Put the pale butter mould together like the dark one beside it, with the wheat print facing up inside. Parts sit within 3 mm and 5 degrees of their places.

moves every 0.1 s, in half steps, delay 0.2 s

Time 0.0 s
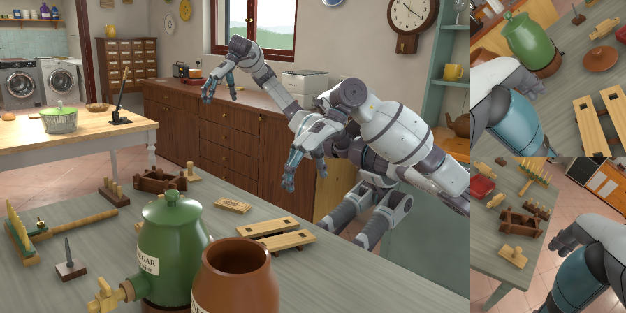C519 R487575665501600500418501442119t521486652i530630654m506630655e544563781 L551597490500600500581500558119t521514652i530370654m506370654e666608491

hold
R502494501 L502494501
R502484501e504484502 L502482501e483508499
R504468502e507466503 L504468502e473506501
R504456502499500502500e511452505 L501458503e472494503
R503450503e512446503 L501448503e472484505
R501448503e511442500 L502446501e474478508
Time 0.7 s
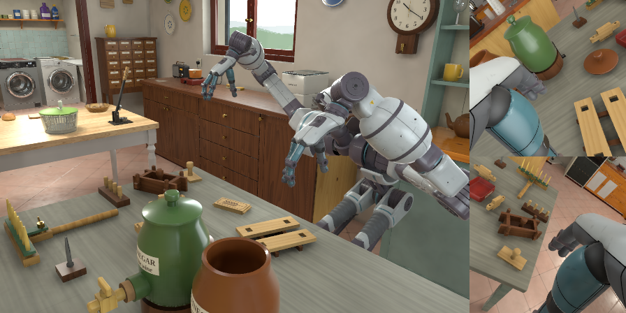C519 R487570665501600500418500442119t521486652i530630654m506630655e545560781 L552592490499600500581500558119t521514652i530370654m506370654e662609491

R500454500e508444501 L500454500498500499500e483474508
R501456498e508446501 L498458499e488470508
R500458500e508448501 L500460500500500500500e490470509
R500460500e508450501 L500458500e490470509
R498460499e506452501 L497460501e490470509
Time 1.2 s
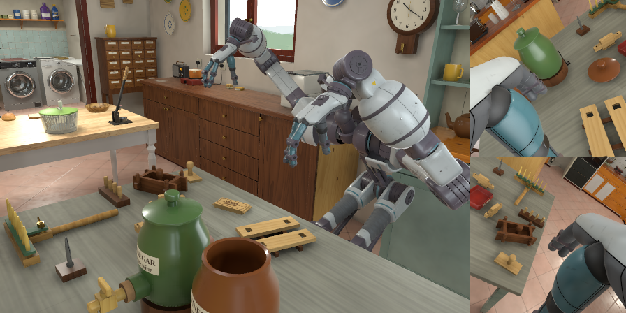C519 R488557665500600499418500442119t521486652i530630654m506630655e548544781 L552578490499600500581501558119t521514652i530370654m506370654e657602493

R498462499e506454501 L497462501e490472509
R498464499e506454501 L498464499e490474507
R498464499e504454500 L499464497e488474508
R498460499e504452500 L498462499e485474509
R498460499e504452500 L498462499e483476510
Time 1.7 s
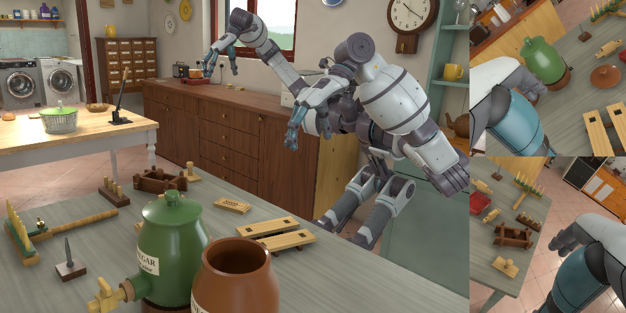C519 R488546665500600499418500442119t521486652i530630654m506630655e550531781 L552568490499600500581501558119t521514652i530370654m506370654e654594496

R498470499e502456501 L498470499e485480509
R496482498501500498500e500468500 L498484499e486492507
R497494497e496486498 L498496499501500498500e484504506
Re498498499 Le486508502
R498500499
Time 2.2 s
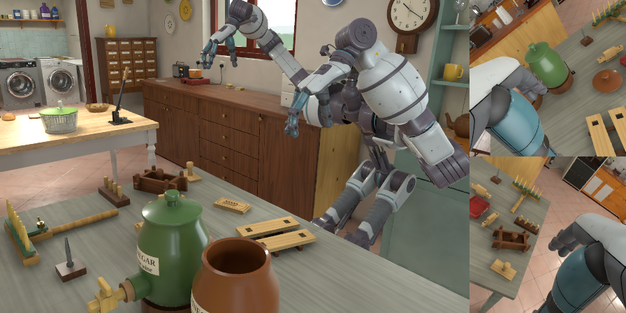C519 R487538665501600500418501442119t521486652i530630654m506630655e550519781 L552560490499600500581500558119t521514652i530370654m506370654e650589498

hold
L502496501
B500500501
B502496509
B506489523
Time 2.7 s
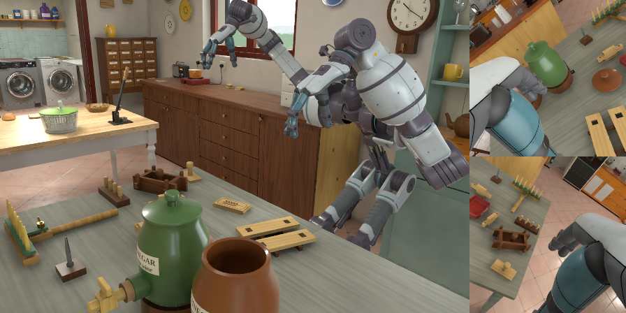C519 R487538665501600500418501442119t521486652i530630654m506630655e550519781 L551560490500600501581500558119t521514652i530370654m506370654e648590498

B511482539
B515476553
B518471563
B520469568
B520469569
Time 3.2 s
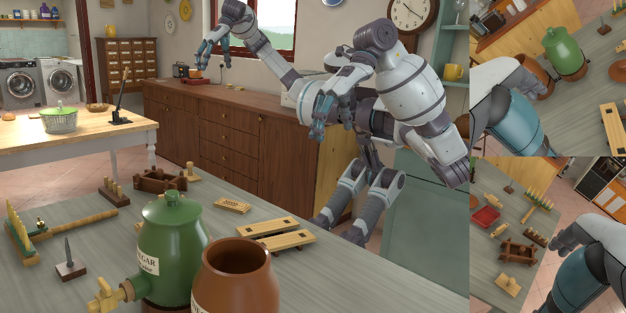C519 R481538646501600500427501432119t521486652i530630654m506630655e532519772 L567560481500600500573500569119t521514652i530370654m506370654e660590501

B519471567
B516474560
B513479548
B509485533
B505492517
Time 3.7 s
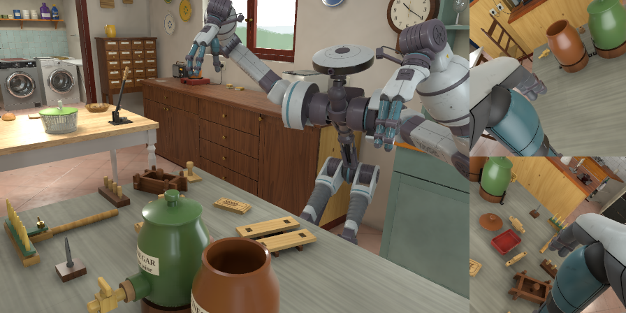C519 R475538606501600501447501415119t521486652i530630654m506630655e489519738 L601561469500600501553500585119t521514652i530370654m506370654e688590514

hold
hold
hold
hold
hold
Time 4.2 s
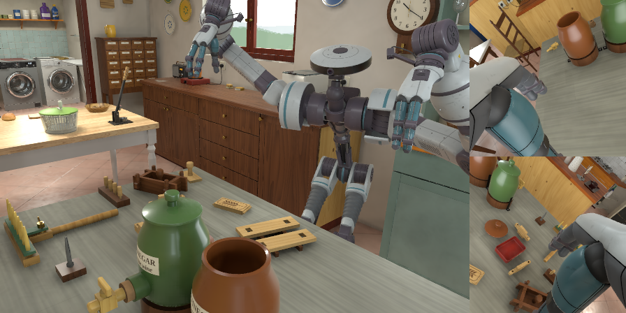C519 R475538602501600500449501414119t521486652i530630654m506630655e485519734 L605560469499600500550500586119t521514652i530370654m506370654e690590516

hold
hold
hold
R496504474500494500500t500502501i500498501m500498500
R488514442500486500500t500505501i500495501m500494500
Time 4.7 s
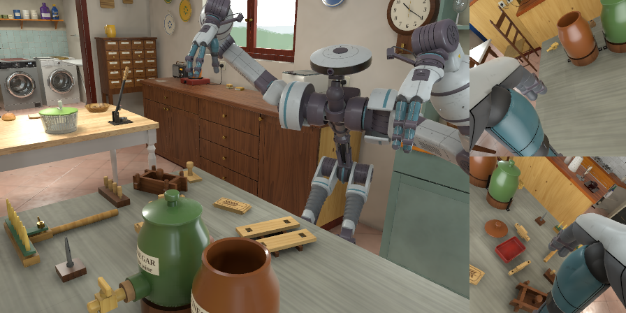C519 R475538602501600500449501414119t521486652i530630654m506630655e485519734 L605560469500600500550500586119t521514652i530370654m506370654e690590516

R477534418500478500500t500508501i500492501m500491500
R469552408500472500500t500510501i500491500m500490500
R462570411498470499500t500510500i500490500m500490500
R458584421498470499500t500511500i500490500m500489500
R458596431497468501500t500511500i500490500m500489500
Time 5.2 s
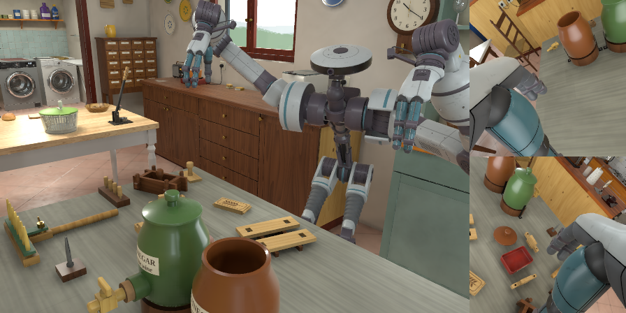C519 R470546584501600501466502406102t522497653i530619655m506620654e481517722 L605561468500600500550500586119t521514652i530370654m506370654e690590516

R461602439496468500500t500511500i500490500m500489500
R462608446496468498500t500511500i500489500m500489500
R464612452498468499500t500510500i500489500m500489500
R464614458497468501500t500510500i500489500m500489500
R466614463497468501500t500509500i500489500m500489500
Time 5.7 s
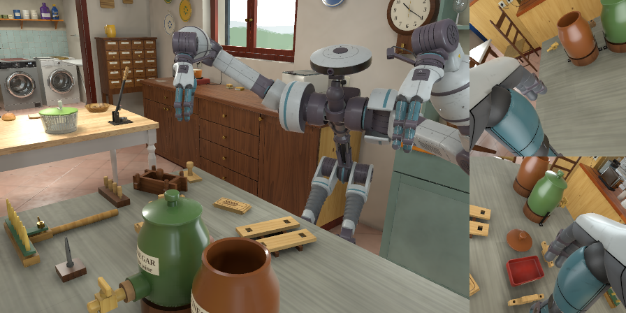C519 R459573567501600501495501400068t522514653i530602655m506602655e470526706 L605560469500600500550500586119t521514652i530370654m506370654e690590516

R466616468498468499500t500509500i500489500m500489500
R467618470498468499500t500509500i500494500m500495500
R469620471498468499500t500508500i500495500m500495500
R472618475498470499500t500502499i500496499
R474614480498470499500t501512497i500488497m500493498
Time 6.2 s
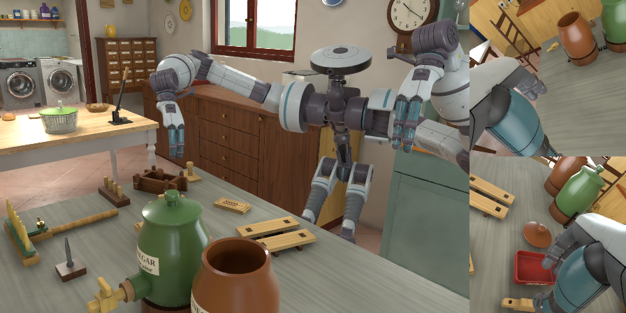C519 R451605557501600500525500403039t522528653i530587655m506588655e461542693 L605560469500600500550500586119t521514652i530370654m506370654e690590516

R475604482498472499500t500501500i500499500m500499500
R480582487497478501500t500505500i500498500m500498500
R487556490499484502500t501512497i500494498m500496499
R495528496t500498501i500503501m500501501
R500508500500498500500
